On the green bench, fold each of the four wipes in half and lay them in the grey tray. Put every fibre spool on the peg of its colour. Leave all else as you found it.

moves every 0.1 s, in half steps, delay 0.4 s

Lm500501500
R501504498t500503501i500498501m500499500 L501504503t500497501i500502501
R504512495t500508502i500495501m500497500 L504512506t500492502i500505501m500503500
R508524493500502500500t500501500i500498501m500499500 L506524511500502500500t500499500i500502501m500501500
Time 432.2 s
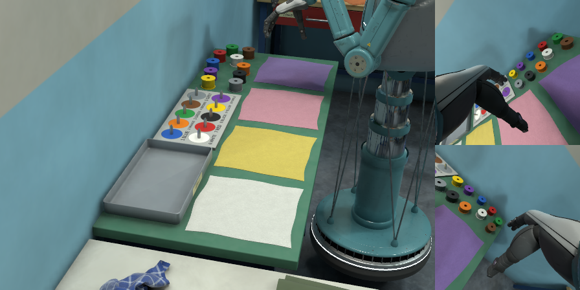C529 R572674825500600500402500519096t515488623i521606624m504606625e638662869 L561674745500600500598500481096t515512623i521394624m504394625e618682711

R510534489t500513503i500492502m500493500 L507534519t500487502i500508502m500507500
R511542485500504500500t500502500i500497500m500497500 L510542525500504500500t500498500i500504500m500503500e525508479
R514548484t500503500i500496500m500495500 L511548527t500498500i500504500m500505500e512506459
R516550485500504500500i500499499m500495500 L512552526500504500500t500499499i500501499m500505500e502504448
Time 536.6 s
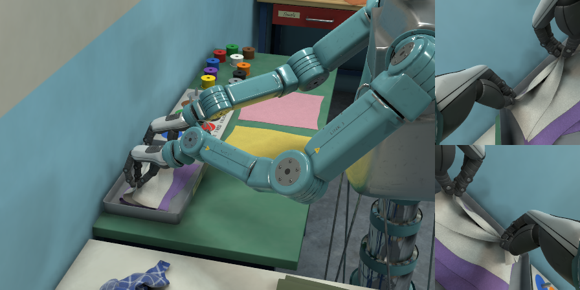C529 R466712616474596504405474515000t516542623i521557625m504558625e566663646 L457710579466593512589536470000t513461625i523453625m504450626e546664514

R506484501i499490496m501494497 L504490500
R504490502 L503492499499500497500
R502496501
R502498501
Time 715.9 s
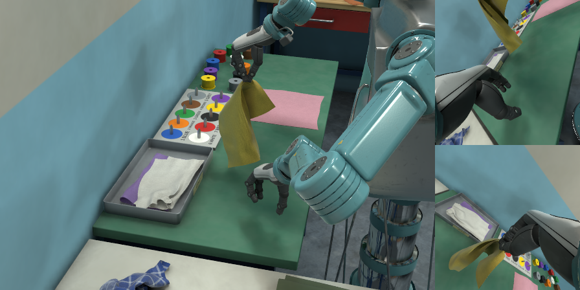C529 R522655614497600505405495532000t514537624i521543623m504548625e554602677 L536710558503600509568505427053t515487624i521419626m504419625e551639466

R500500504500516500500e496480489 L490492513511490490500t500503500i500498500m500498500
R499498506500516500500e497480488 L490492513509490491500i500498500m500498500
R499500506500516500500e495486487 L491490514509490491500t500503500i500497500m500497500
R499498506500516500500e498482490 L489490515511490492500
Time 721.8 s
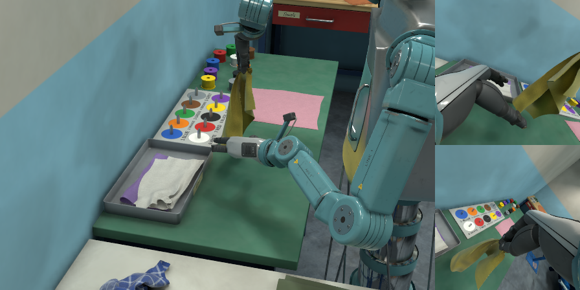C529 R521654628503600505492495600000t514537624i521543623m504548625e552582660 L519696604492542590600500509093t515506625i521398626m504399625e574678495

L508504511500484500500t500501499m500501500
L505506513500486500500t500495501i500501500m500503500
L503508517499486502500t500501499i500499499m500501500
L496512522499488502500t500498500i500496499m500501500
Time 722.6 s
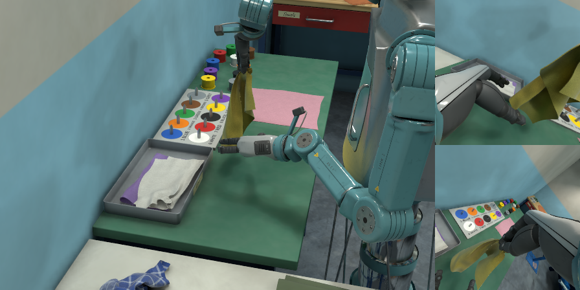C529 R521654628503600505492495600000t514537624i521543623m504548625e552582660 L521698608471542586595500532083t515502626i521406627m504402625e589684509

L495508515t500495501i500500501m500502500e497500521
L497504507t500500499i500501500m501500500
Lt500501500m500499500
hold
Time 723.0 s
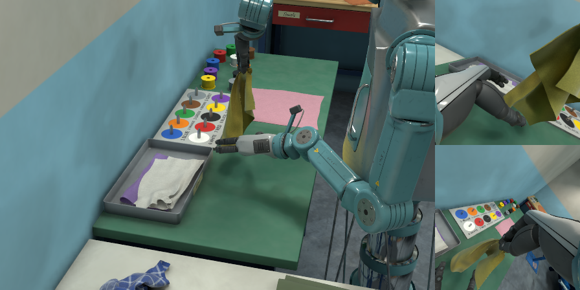C529 R521654628503600505492495600000t514537624i521543623m504548625e552582660 L519701615466542584593501537088t515504625i521401626m504402625e591685519

Lt500501500
L500500500500498500500t500498500i500502500m500503500
L498500499500490500500t500496500i500505500m500505500
L497500496501482498500m500505500
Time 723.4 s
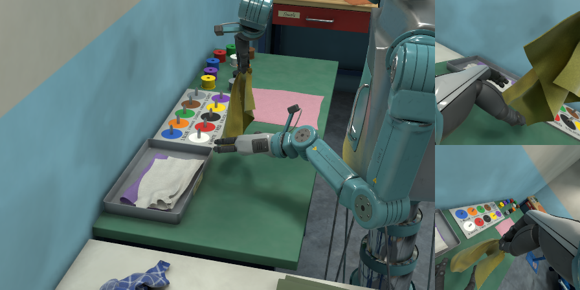C529 R521654628503600505492495600000t514537624i521543623m504548625e552582660 L518702617464542583592500539086t515503625i521402626m504402625e590685521

L497502496501486498500t500497500i500503500
L498500499500494500500t500501500i501500500m500501500
Lt500495500i500504500m500502500
L500500500t500500499i500502500
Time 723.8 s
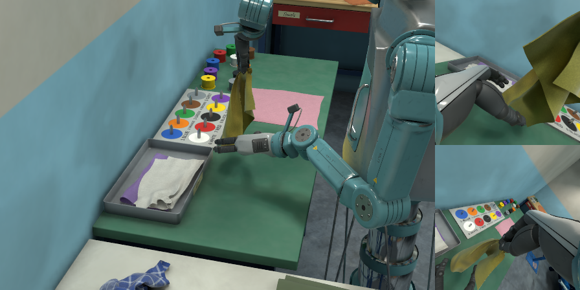C529 R521654628503600505492495600000t514537624i521543623m504548625e552582660 L518702617462542582591501542083t515503625i521405626m504404625e591685523

Lt500494500i500505500m500505500
Lt500497500i500505500m500505500
Lt500495500m500505500
hold
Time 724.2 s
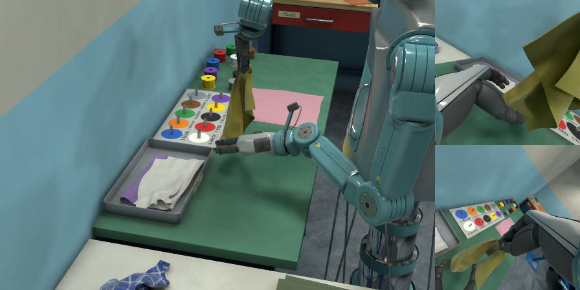C529 R521654628503600505492495600000t514537624i521543623m504548625e552582660 L517702616457542580588500548075t515499625i521409625m504408625e593685525

Lt500495500i500504500m500502500
Lt500499500i500502500m500502500
Lt500495500i500507500m500507500
Lt500490500i500511500m500512500
Lt500489500i500512500m500512500
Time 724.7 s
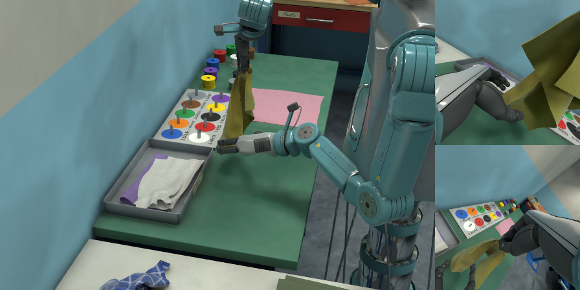C529 R521654628503600505492495600000t514537624i521543623m504548625e552582660 L518702616457542580588500547063t515493625i521415625m504414625e593685525

Lt500489500i500505500m500505500
Lt500497500i500504500m500505500
Lt500497500
Lm500501500
Lt500490498i500507499m500503499
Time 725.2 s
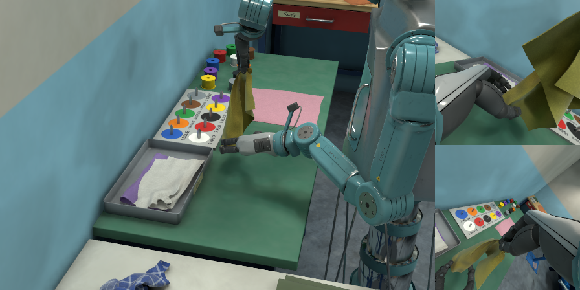C529 R521654628503600505492495600000t514537624i521543623m504548625e552582660 L518702616457542580588500547043t515484625i521426626m504426625e593685525

Lt500498500i500502500m500501500
Lt500492499i500505499m500504500
Lt501488497i500508498m500505499
Lt501487497i500509498m500506499
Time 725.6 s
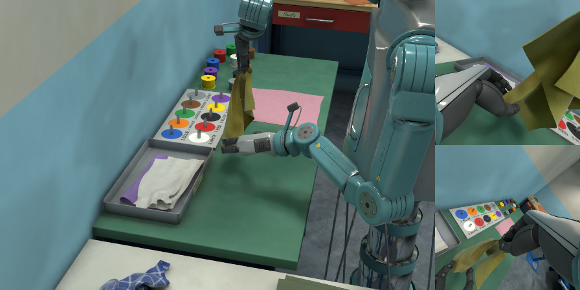C529 R521654628503600505492495600000t514537624i521543623m504548625e552582660 L518702616457542580588500547034t515479625i521430626m504430625e593685525

Lt501485495i500510497m500507498
Lt501489497i500508498m500506499
Lt500492498i499506499m500505499
Lt500493498i499506498m500504499
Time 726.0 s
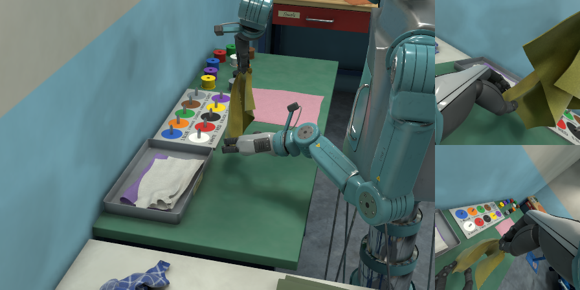C529 R521654628503600505492495600000t514537624i521543623m504548625e552582660 L518702616457542580588500547019t516469623i521437624m504434625e593685525

Lt501491497i499508497m500504499
Li500509497
Lt501491497m500503500
Lt501490496i500510497m500504499
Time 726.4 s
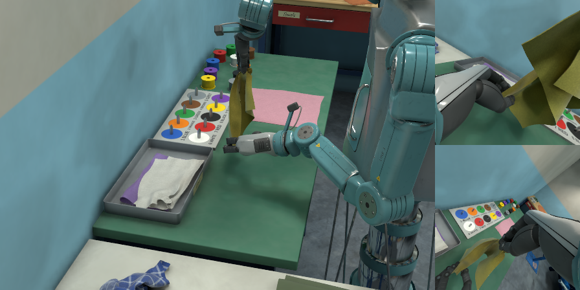C529 R521654628503600505492495600000t514537624i521543623m504548625e552582660 L518702616457542580588500547001t516458621i521444623m504441623e593685525

hold
Lt501489496i499510497m500504499
Li499510496
Lt501488496i499511496
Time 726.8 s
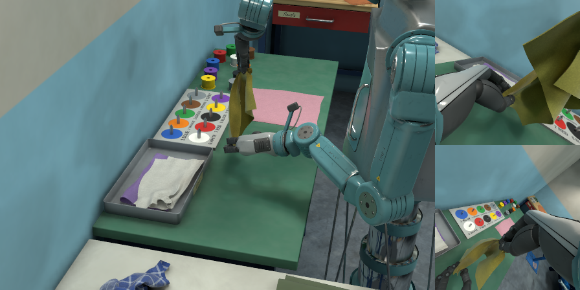C529 R521654628503600505492495600000t514537624i521543623m504548625e552582660 L518702616457542580588500547000t516458621i521444624m504443623e593685525

Lt501487495m501504498
hold
Lm500505498
Li500512496
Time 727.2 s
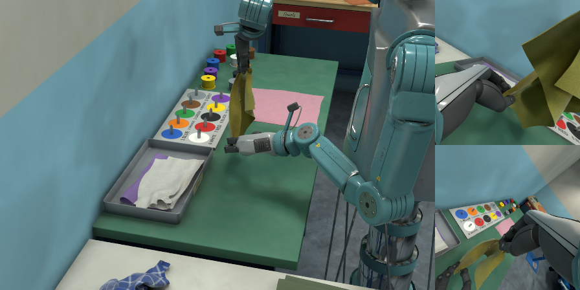C529 R521654628503600505492495600000t514537624i521543623m504548625e552582660 L518702616457542580588500547000t516459622i521445624m504445624e593685525

hold
Lt501486495
Li499512495
Lm501505498
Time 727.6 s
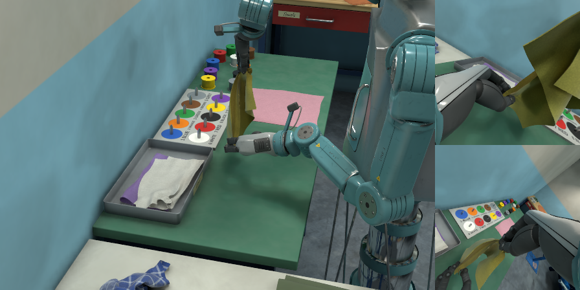C529 R521654628503600505492495600000t514537624i521543623m504548625e552582660 L518702616457542580588500547000t516459622i520444624m505445624e593685525

Lt501485494
hold
hold
hold
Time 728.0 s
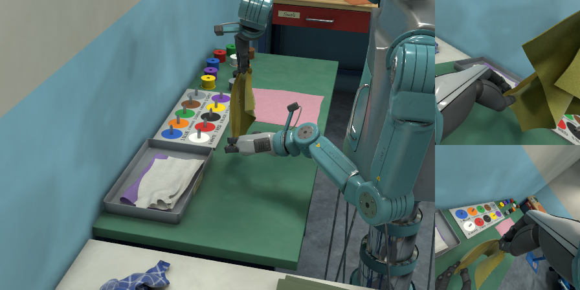C529 R521654628503600505492495600000t514537624i521543623m504548625e552582660 L518702616457542580588500547000t517459622i521445625m504445624e593685525

hold
hold
hold
hold
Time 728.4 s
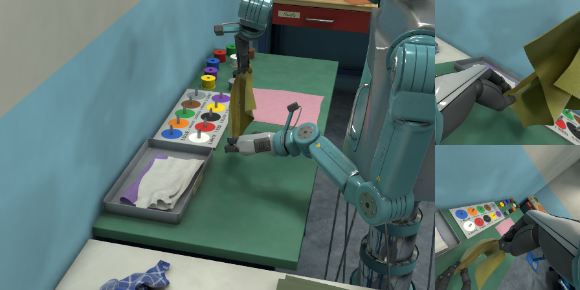C529 R521654628503600505492495600000t514537624i521543623m504548625e552582660 L518702616457542580588500547000t517459622i521445625m505445624e593685525

hold
hold
hold
hold
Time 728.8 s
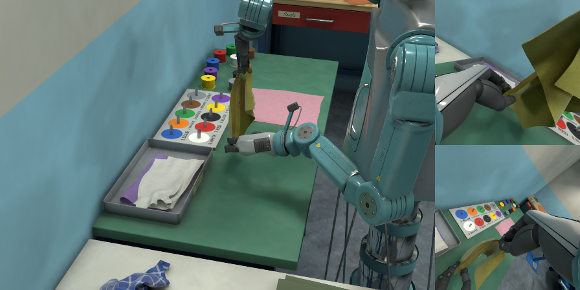C529 R521654628503600505492495600000t514537624i521543623m504548625e552582660 L518702616457542580588500547000t517459622i521445625m505445624e593685525

hold
hold
hold
L499500497498500499500
